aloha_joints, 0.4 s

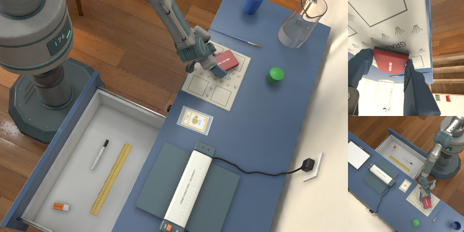R joints -5 59 87 71 33 -109, 709 188 854, 27 54 -79, -82 57 11, 72. Torso joints 238. Camera 733 -576 1996, -5 38 -92, 91 40 12
[-0.087, 1.021, 1.524, 1.236, 0.580, -1.911, 0.80, 0.238]

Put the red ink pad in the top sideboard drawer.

[-0.089, 0.844, 1.718, 1.060, 0.446, -1.683, 0.64, 0.238]
